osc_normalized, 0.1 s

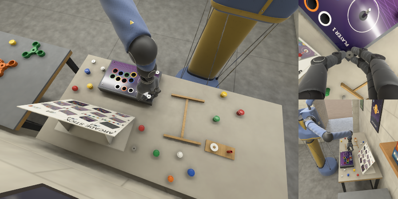R 688 -320 81, -1 0 -100, -80 61 1, 12, tips 0 -17 176, 15 18 178, -15 17 177. Base. Camera 971 -183 765, -36 -17 -92, -40 92 -1

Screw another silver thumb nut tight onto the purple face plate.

[0.003, 0.001, -0.003, 0.000, 0.004, -0.260, 1.00, 0.000, 0.000, 0.000, 0.000, -0.008, -0.003, 0.000, 0.000, 0.000, 0.000, 0.000, 0.000]
